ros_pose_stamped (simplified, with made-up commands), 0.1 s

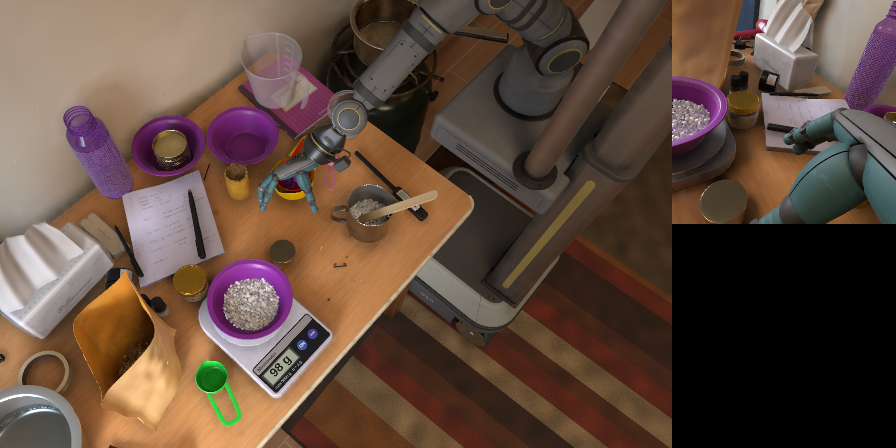R 246 559 126, -35 43 -83, 78 63 0, 81, tips 13 -10 103, 18 89 104, 3 90 105. Camera -147 922 1121, 27 -36 -89, -75 -66 4
pose: {position: {x: 0.2461, y: 0.5586, z: 0.1262}, orientation: {x: -0.413, y: -0.864, z: -0.124, w: 0.260}}
gripper: {position: 0.0806}
thumb: {thumb_x: 0.0126, thumb_y: -0.0103, thumb_z: 0.1033}
index: {index_x: 0.0178, index_y: 0.0890, index_z: 0.1043}
middle: {middle_x: 0.0034, middle_y: 0.0896, middle_z: 0.1053}

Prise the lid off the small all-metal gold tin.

pose: {position: {x: 0.2407, y: 0.5652, z: 0.0969}, orientation: {x: -0.413, y: -0.870, z: -0.115, w: 0.242}}
